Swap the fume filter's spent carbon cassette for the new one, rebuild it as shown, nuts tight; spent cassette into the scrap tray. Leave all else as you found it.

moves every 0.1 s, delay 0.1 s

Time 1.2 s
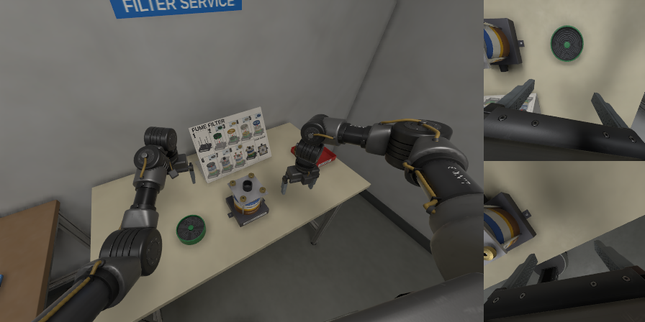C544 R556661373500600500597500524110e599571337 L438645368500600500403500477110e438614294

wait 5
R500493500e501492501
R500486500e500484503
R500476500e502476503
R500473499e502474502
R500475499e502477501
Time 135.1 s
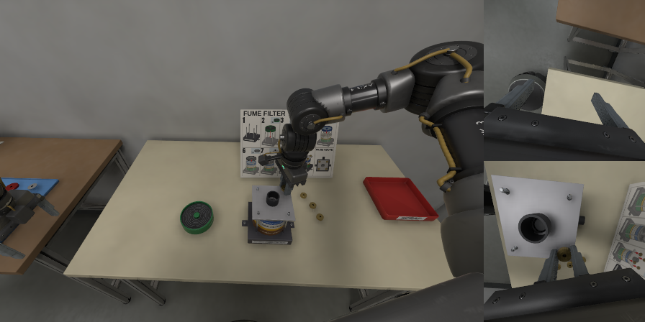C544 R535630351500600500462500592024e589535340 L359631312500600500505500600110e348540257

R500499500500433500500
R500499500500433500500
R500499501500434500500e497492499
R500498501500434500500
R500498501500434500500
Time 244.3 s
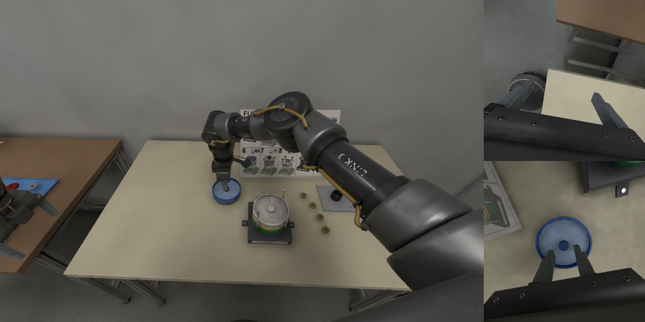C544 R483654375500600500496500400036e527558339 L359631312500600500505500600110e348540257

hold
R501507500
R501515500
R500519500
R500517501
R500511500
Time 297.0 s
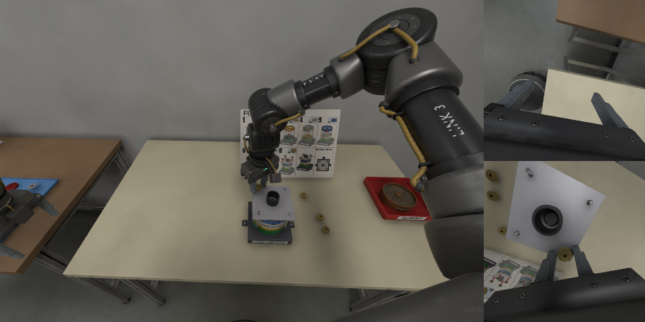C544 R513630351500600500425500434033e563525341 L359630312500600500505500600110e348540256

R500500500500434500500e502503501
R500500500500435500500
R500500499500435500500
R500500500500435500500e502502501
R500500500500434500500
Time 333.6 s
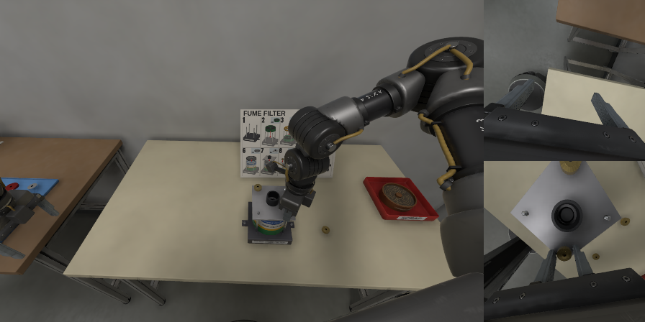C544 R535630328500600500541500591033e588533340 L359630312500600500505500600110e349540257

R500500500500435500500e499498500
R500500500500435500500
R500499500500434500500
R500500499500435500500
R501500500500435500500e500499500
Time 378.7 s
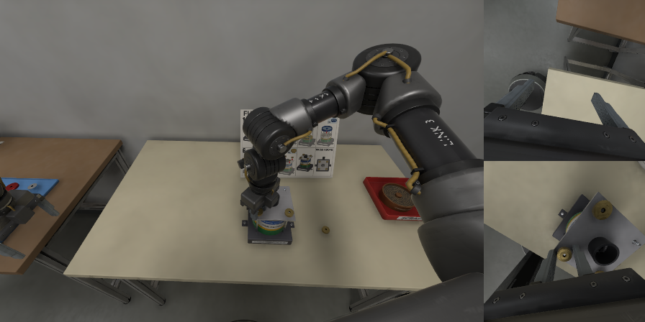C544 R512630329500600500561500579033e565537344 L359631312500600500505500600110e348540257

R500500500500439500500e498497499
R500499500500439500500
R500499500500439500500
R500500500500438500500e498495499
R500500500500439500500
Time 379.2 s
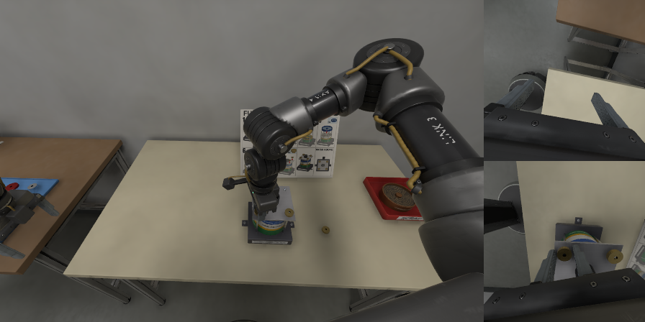C544 R512630329500600500464500593033e565535344 L359630312500600500505500600110e349540257

R500500500500438500500
R500500500500439500500
R500500500500439500500e498495499
R501500500500439500500
R501500500500438501500
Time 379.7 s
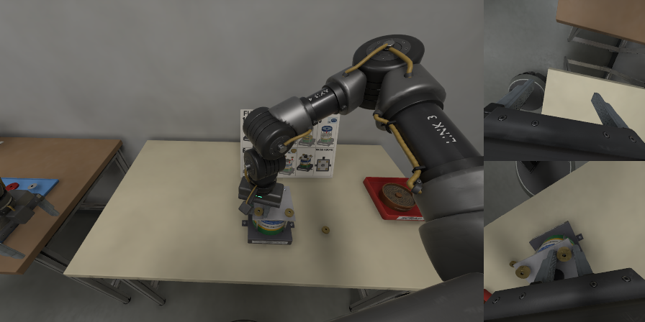C544 R512630329500600500402500517033e564533343 L359631312500600500505500600110e348540257

R500499500500439501500e501496499
R500499500500438500500
R500500500500439500500
R500500500500439500500e498496499
R500500500500438501500
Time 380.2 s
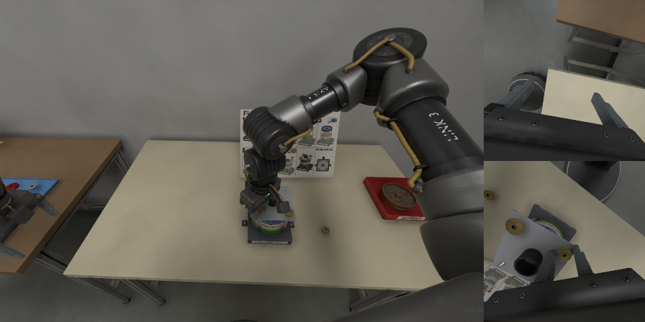C544 R512630329500600500435500424033e563531343 L358630312500600500505500600110e348540257

R500500500500439501500
R501500500500439500500e498495499
R500500500500439500500
R500499500500439500500
R500500499500439500500e498496499
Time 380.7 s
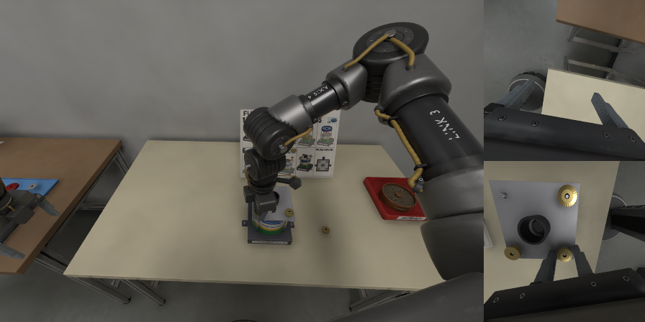C544 R512630329500600500533500405033e562529342 L358631312500600500505500600110e348540257

R500500500500438500500
R500500500500438501500
R500500500500451501480
R501500500500473500500e499496499
hold
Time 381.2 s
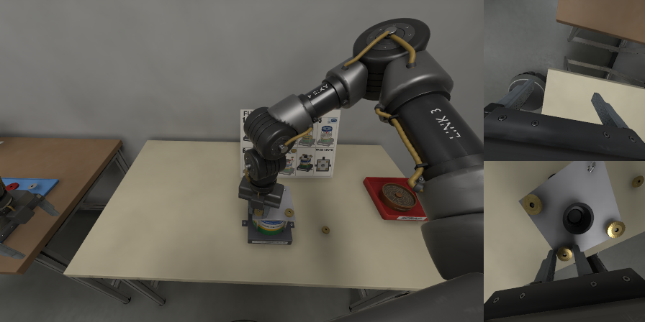C544 R512630329499600500597500475033e562528342 L359631312500600500505500600110e349540257

hold
R500499500500500500500
hold
R500499500500513500500
R500499500500537500500
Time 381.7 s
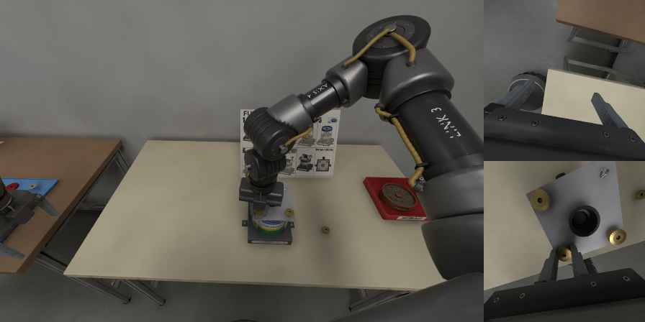C544 R512630329500600500598500482024e562527342 L359631312500600500505500600110e348540257

R500499500500557500500
R500499500500565500500e502504501
R500499500500567500500
R500499500500567500500e501501500
R500499500500567500500
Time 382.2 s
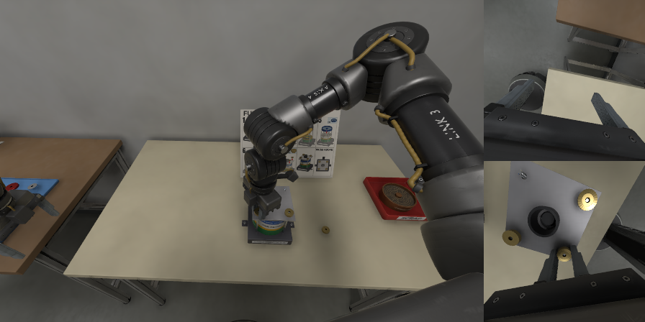C544 R512630329500600500541500409024e563529343 L359631312500600500505500600110e348540257

R500499500499567500500
R500499500499567500500e502503501
R500499500499566500500
R500499500500567500500
R500499500500567500500
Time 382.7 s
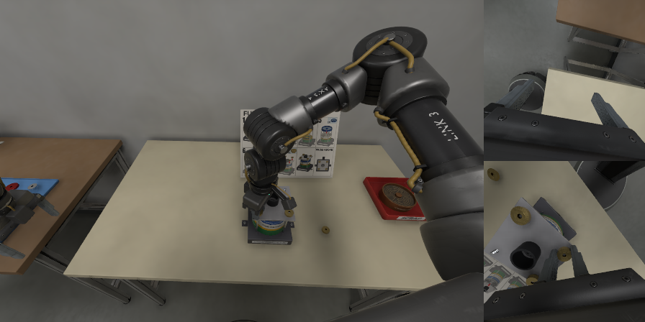C544 R512631329500600500436500423024e563531343 L359631312500600500505500600110e348540257

R500499500500567500500e500502500
R500499500500567500500
R500499500500567500500
R500499500499566500500e503504501
R500499500499567500500
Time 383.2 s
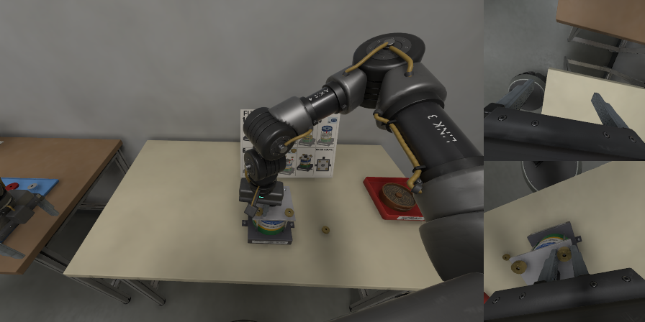C544 R512630329500600500403500524024e564533343 L359630312500600500505500600110e349540257

R500499500500568500500
R500500499500568500500e500502500
R500500499500567500500
R500500500500568500500
R500500500499569500500
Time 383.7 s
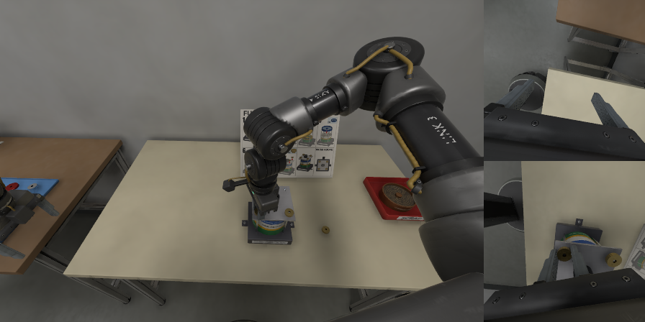C544 R512630329500600500479500598025e565534344 L359631312500600500505500600110e349540257

R501500500499568500500e501502500
R501500500500568500500
R501500500500554499500
R500500500500531500500
hold
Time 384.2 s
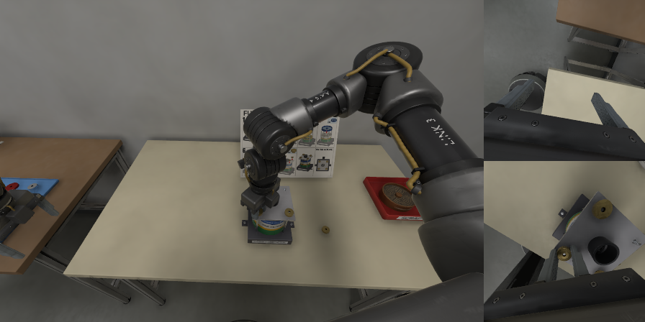C544 R512630329500600500571500570025e565536344 L359630312500600500505500600110e348540257

hold
hold
R500500500500501500513
hold
hold
hold
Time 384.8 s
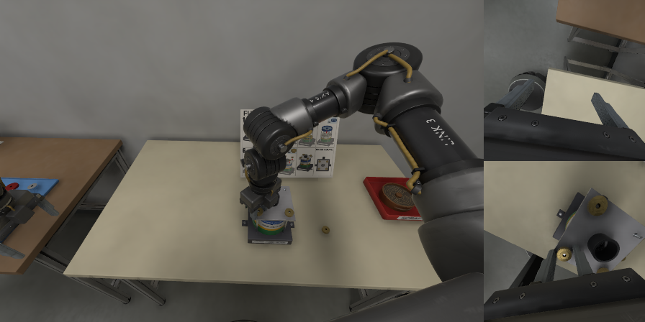C544 R512630329500600500575500566038e565536344 L359630312500600500505500600110e349540257

hold
hold
R500488500
R503477500500497500500
R515468501500483500500e519468491
R531468501500466500500e533462486
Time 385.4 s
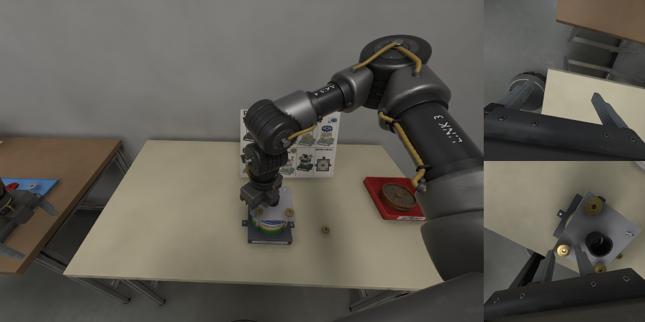C544 R513625329500600500573500568038e566533343 L359630312500600500505500600110e349540256

R547478502500456500500e548471484
R558490503500453500500
R563499503499452500500
R563500504500451499500
R562501504500451499500
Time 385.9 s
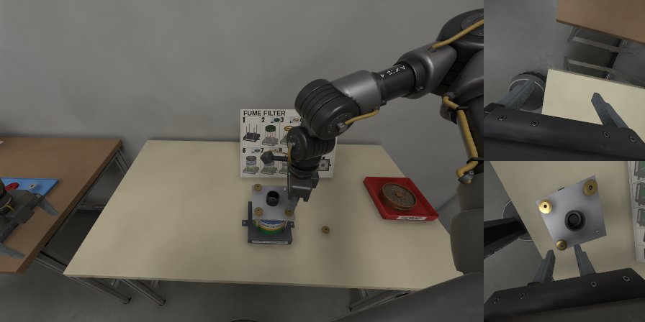C544 R537617330499600500508500600038e590524336 L358630312500600500505500600110e348540257

R560502503500451500500e560511471
R558512502500451500500e556516470
R554524503501451500500
R544539503501452499500
R534549502500451499500
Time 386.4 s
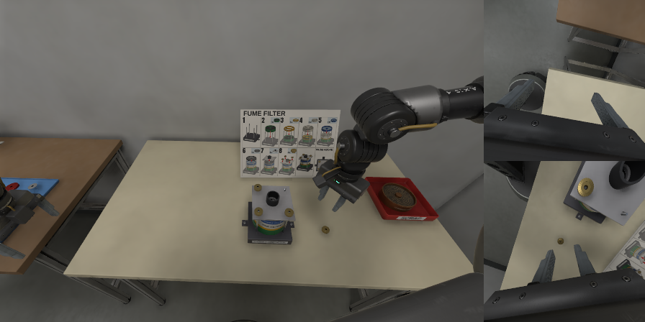C544 R565624332499600500432499573038e619532323 L358630312500600500505500600110e348540257

R523556501500451499500
R515558501501451500500
R509554500501456500500
R505546500501462500500
R502535500501472500500
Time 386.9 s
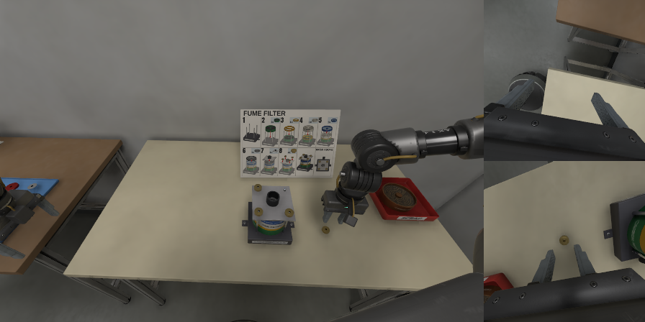C544 R575650332500600499400500504038e626550320 L359630312500600500505500600110e348540257

R500525500501480501500
R499516500500488501500
R499510500500494500500
R499506501
R500504500501499500500
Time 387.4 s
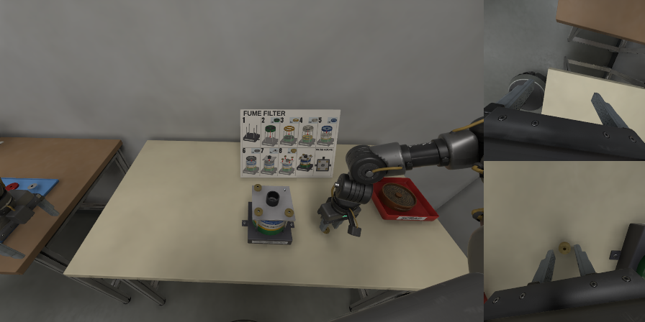C544 R575660332500600500402500478038e625557322 L358630312500600500505500600110e348540257

R500502500
hold
R500500500
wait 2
R500506501
R499513502
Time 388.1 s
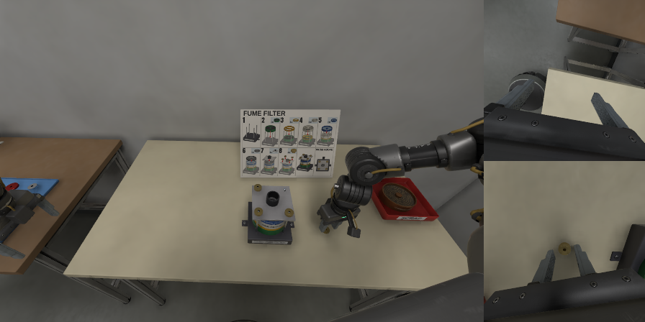C544 R575661332500600500403500478038e625557322 L359630312500600500505500600110e348540257

R499517501
R500516500
R501510500
hold
hold
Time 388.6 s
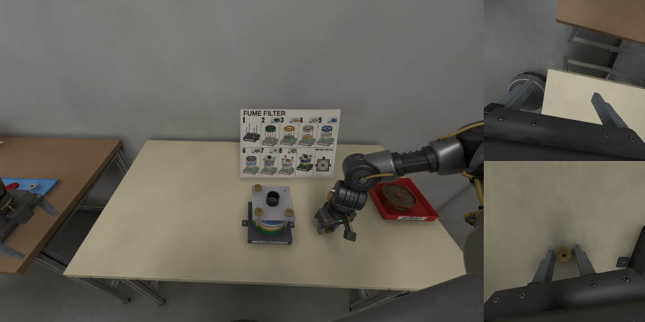C544 R575668332500600500403500478038e623561323 L359630312500600500505500600110e348540256

R500499500500500500478
hold
hold
hold
hold
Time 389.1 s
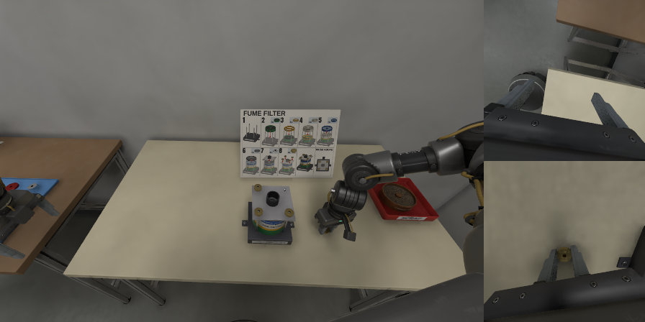C544 R575667333500600500403500478025e623561323 L359630312500600500505500600110e348540256

hold
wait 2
R500491500
R500479500500497500500
R499463500500481500500
R498452500499463500500
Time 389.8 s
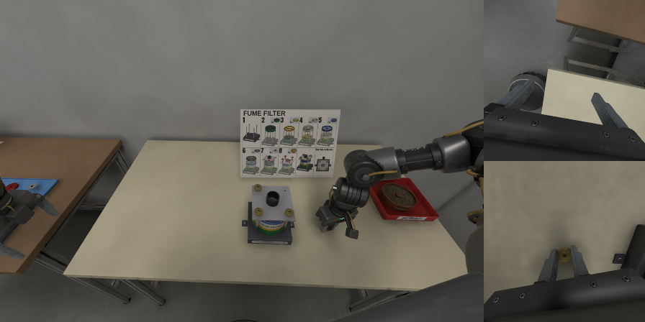C544 R575662332500600500403500475025e624559322 L358630312500600500505500600110e348540256

R496444501499450500500
R494441503500445500500
R490442505500443500500e497464499
R485443507500442500500e492463502
R478446511500442499500e481461509
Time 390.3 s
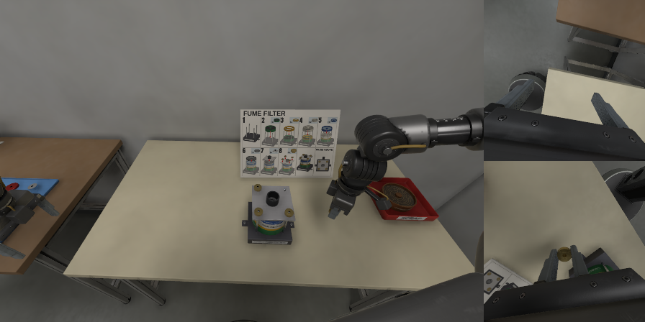C544 R572636334499600500455500411025e626545319 L358631312500600500505500600110e348540257

R470452514500443499500e472458513
R460463519499443500500e460461520
R453476521499443500500
R448489524500443500500
R446498524500444500500
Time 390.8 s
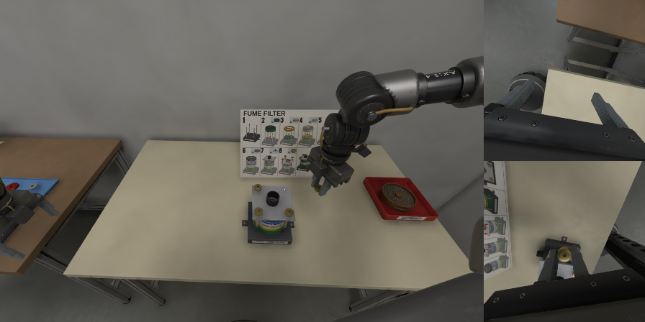C544 R555617342500600500548500412025e612527327 L359631312500600500505500600110e349540257

R453506522500451501500e452497522
R463511516500459501500
R478514510501469501500
R489515505501478500500
R497513502500488500500
